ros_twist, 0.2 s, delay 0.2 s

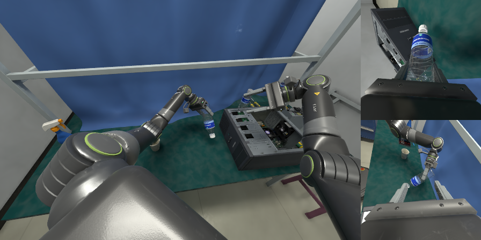R 660 66 369, -22 80 -56, 71 52 47, 72. L 664 246 196, 31 -65 -69, 12 75 -65, 57. Camera 123 51 707, 56 42 -71, 60 -80 0

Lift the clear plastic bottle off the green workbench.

right_twist: {linear: {x: 0.032, y: -0.035, z: -0.079}, angular: {x: -0.07, y: 1.50, z: -1.08}}
right_gripper: {position: 0.061}
left_twist: {linear: {x: 0.004, y: -0.035, z: 0.016}, angular: {x: -0.93, y: 1.20, z: 0.59}}
left_gripper: {position: 0.054}
